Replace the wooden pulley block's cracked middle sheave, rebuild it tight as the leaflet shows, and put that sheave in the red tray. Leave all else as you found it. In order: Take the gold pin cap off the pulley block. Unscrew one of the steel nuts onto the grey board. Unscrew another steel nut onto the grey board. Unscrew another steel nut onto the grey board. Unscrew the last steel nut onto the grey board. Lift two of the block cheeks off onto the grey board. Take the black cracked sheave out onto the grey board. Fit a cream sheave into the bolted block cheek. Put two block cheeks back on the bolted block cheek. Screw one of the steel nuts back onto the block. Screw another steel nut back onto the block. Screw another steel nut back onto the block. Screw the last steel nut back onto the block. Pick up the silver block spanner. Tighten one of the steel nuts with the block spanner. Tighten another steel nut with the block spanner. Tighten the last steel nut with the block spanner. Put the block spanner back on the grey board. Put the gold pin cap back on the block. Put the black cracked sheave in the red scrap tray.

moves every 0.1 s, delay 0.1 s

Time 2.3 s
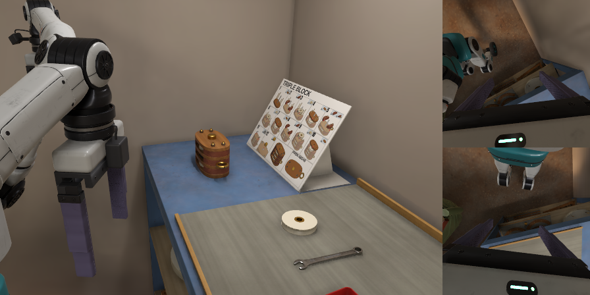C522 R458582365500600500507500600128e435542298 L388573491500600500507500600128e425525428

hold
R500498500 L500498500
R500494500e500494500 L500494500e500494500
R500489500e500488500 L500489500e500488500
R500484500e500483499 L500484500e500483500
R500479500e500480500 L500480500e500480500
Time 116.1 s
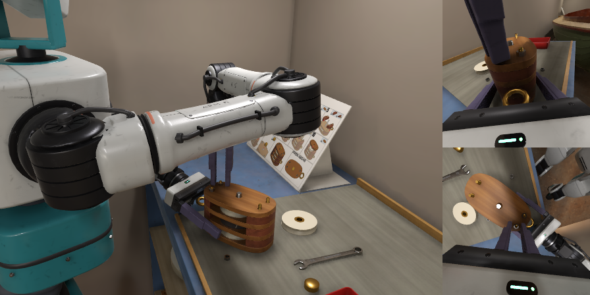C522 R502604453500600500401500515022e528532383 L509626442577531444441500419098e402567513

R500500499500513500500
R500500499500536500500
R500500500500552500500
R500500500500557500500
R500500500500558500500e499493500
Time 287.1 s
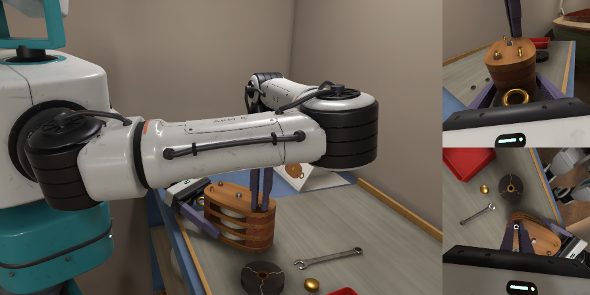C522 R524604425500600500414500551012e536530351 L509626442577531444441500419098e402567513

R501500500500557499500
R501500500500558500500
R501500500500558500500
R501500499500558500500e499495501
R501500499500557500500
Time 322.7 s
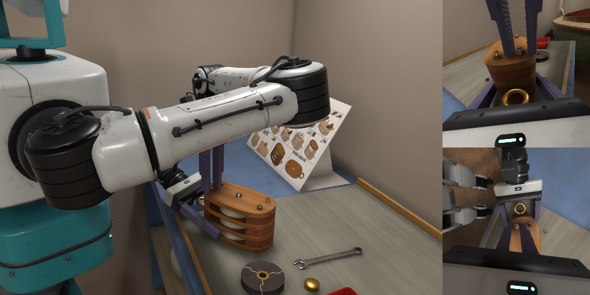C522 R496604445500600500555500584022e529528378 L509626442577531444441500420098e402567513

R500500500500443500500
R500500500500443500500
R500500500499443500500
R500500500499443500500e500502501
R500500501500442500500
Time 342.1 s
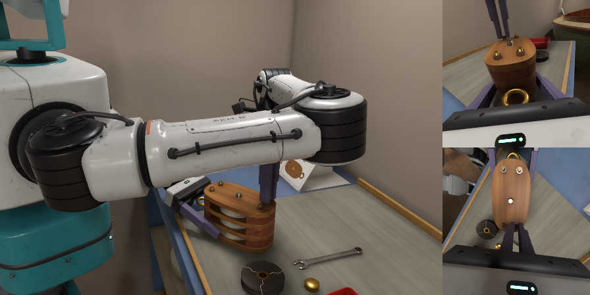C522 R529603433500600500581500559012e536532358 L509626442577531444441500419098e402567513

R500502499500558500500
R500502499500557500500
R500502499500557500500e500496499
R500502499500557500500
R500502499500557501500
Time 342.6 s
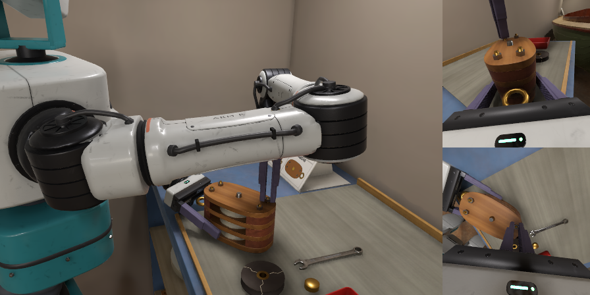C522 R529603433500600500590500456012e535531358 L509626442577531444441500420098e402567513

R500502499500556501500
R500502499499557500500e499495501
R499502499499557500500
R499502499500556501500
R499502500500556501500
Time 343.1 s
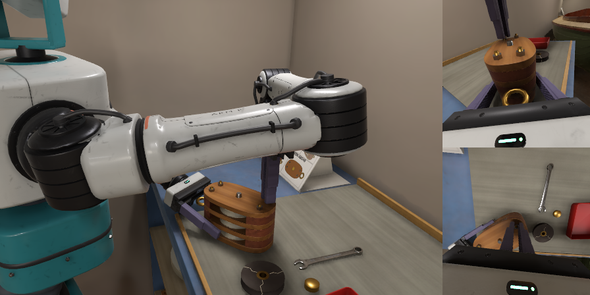C522 R529603433500600500505500400012e535529358 L509626442577531444440500420098e402567513

R499502500500557500500
R499502500500557500500e499494501
R500502500500553501500
R500502500500533501500
hold
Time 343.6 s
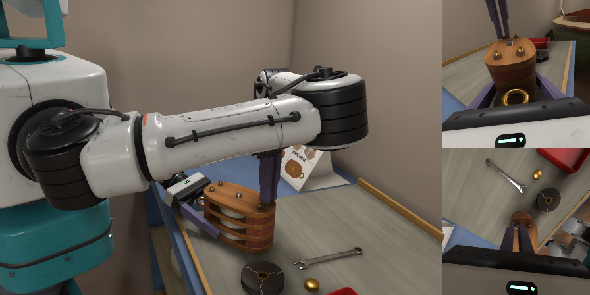C522 R529603433500600500422500437012e535527358 L509626442577531444441500420098e402567513

hold
R500501500500500500500
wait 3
R500502500500500500515
R500502500500500500510
hold
hold
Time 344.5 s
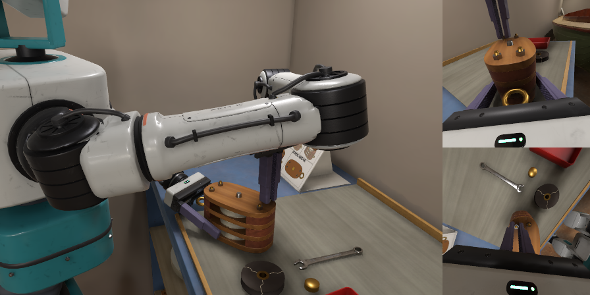C522 R529603432500600500422500438022e535527358 L509626442577531444441500420098e402567513

R500500501500495500500
R500499501500475500500
R500500500500454500500
R500500500500445500500
R500500500500443500500
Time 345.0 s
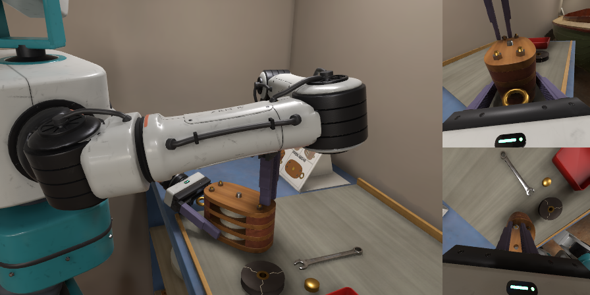C522 R529603433500600500469500405022e535529358 L509626442577531444441500420098e402567513

R500500500500443500500e500501500
R501500500500443500500
R501499500500442500500
R500500500500442500500
R500500501500443500500
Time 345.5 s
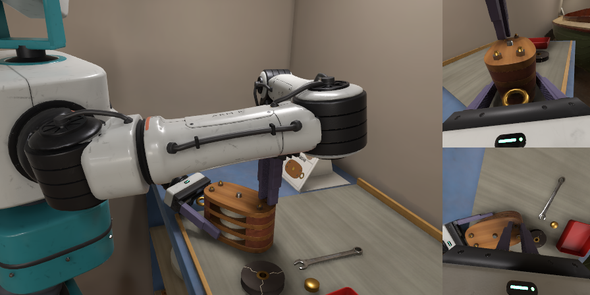C522 R529603433500600500570500429022e535531358 L509626442577531444441500420098e402567513

R500500500500443500500
R500500500500442500500e500500500
R500500500500442500500
R500500500500443500500
R500501500500443500500
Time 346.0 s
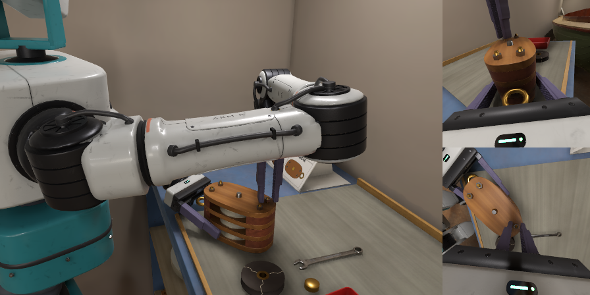C522 R529603433500600500592500539022e536532358 L509626442577531444441500420098e402567513

R500500500500443500500
R500500500500443500500
R500500500500442500500e500500500
R500500500499442500500
R500500500499443500500
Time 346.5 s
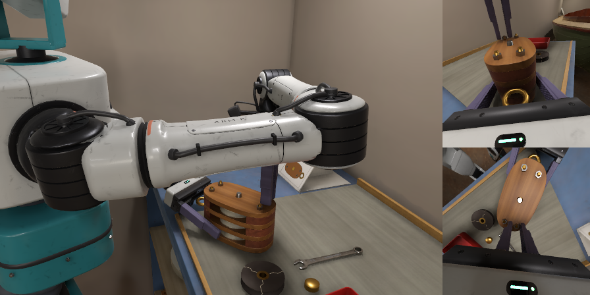C522 R529603433500600500507500600022e536533358 L509626442577531444441500420098e402567513

R500501500500443500500
R501500500500443500500
R500500500500442500500
R500500500500442500500e500499500
R500500500500447500500
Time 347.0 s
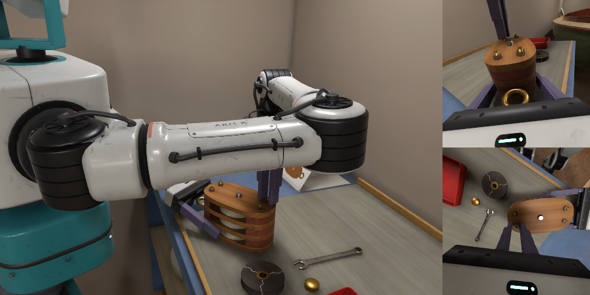C522 R529603433500600500421500561022e536535357 L509626442577531444441500420098e402567513

R500500500500467500500
hold
hold
R500500501500500500500
hold
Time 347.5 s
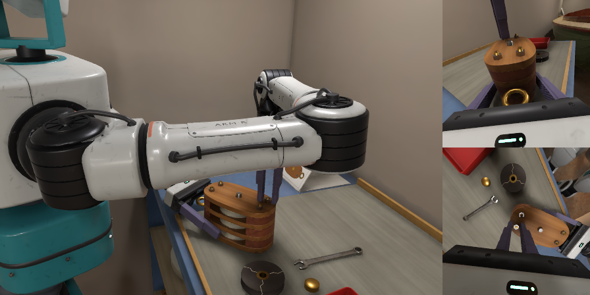C522 R529603433500600500407500536022e536535357 L509626442577531444441500420098e402567513

R500500500
R501500500500500500478
hold
R500500500
hold
hold
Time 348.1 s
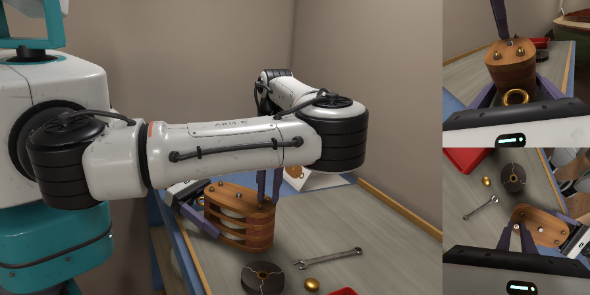C522 R529603433500600500407500536014e536535358 L509626442577531444441500420098e402567513

hold
R500500500500504500500
R500500500500525500500
R500500500500546500500
R500500500500555500500
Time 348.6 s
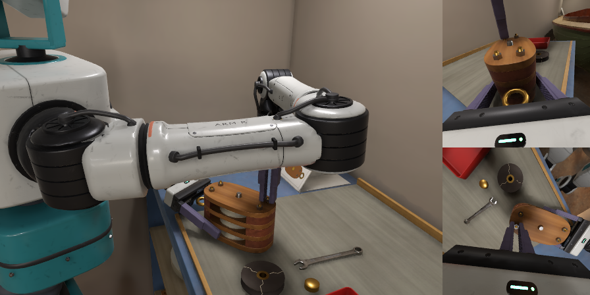C522 R529603433500600500419500559012e536535358 L509626442577531444441500420098e402567513

R500500500500557500500
R500500500500557500500e499494502
R500500500500557500500
R500500500500558500500
R500500500500558500500
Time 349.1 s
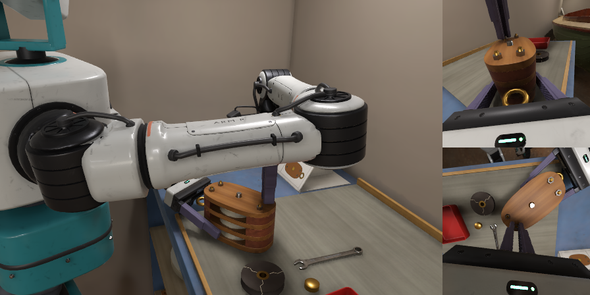C522 R529603433500600500524500597012e536533358 L509626442577531444441500420098e402567513

R500500499500557500500
R500500499500557500500
R500500499500558500500
R500500499500558500500e500496499
R500500499500557500500
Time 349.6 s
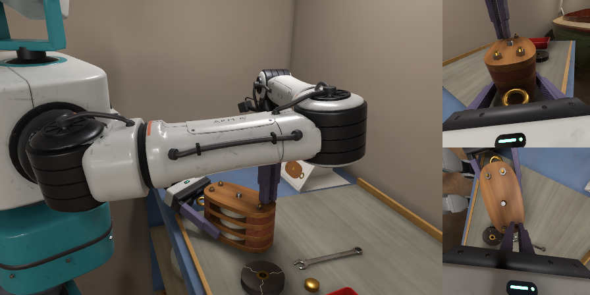C522 R529603433500600500597500523012e536532358 L509626442577531444440500420098e402567513

R500500500500557500500
R500500500500557500500e499494501
R500500499500557500500
R500500499500558500500
R500500500500558500500
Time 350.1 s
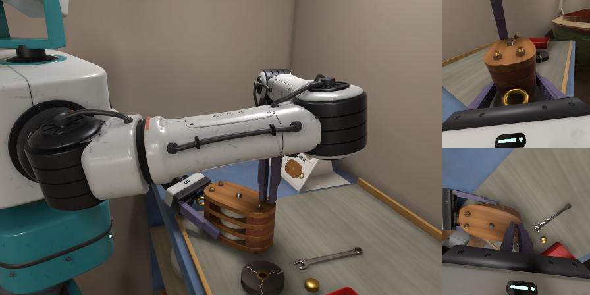C522 R529603433500600500574500432012e535530358 L509626442576531443440500420098e402567513

R500500500500557500500
R500500500500557500500
R500500500500558500500
R500500500500558500500e499494500
R500500500500557500500
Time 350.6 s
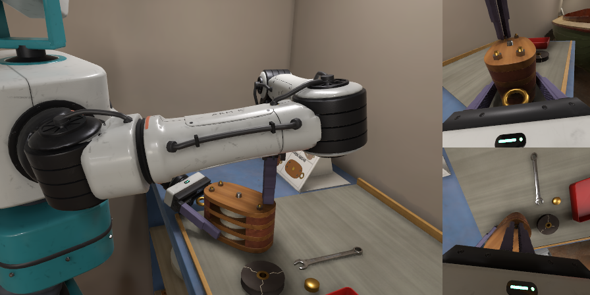C522 R529603433500600500473500404012e535529358 L509626442577531444440500420098e402567513

R500500500500553500500
R500500500500533500500
R500500500500512500500
hold
hold
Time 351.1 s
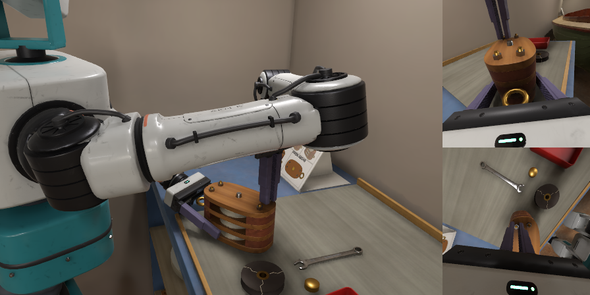C522 R529603433500600500422500437012e535528358 L509626442577531444440500420098e402567513

R500500500500500500515
R500500500500500500510
hold
hold
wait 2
R500500500500496500500
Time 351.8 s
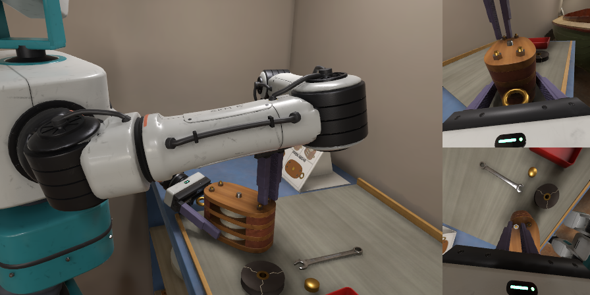C522 R529603433500600500422500437022e535528358 L509626442577531444441500420098e402567513

R500500500500475500500
R500500500500454500500
R500500500500445500500
R500500500500443500500e500500500
R500501500500442500500
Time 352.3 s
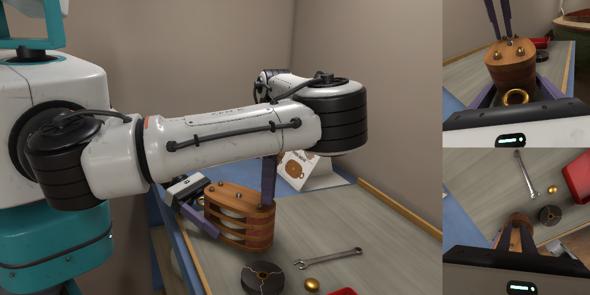C522 R529603432500600500490500401022e535529358 L509626442577531444441500420098e402567513

R500500501500442500500
R501500500500443500500
R501500500500443500500
R500500500500443500500
R500500500500443500500
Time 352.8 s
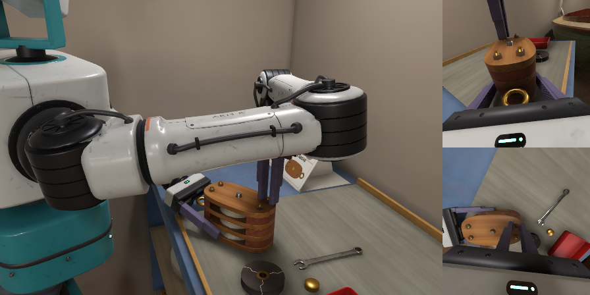C522 R529603433500600500584500445022e535531358 L509626442577531444441500420098e402567513

R500500500500442500500e500500500
R500501500500442500500
R500500500500443500500
R500500500500443500500
R500500500500442500500
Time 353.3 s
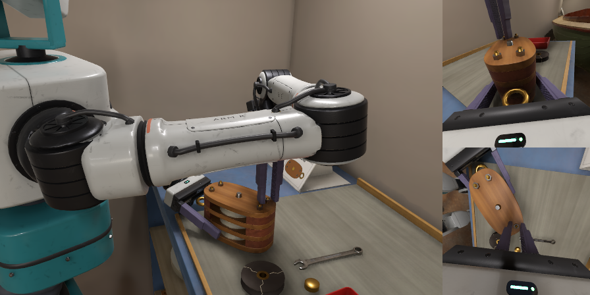C522 R529603433500600500587500549022e536533358 L509626442577531444441500420098e402567513

R500500500500442500500
R500500500500443500500
R500500500499443500500e500500500
R500500500499443500500
R500500501500443500500
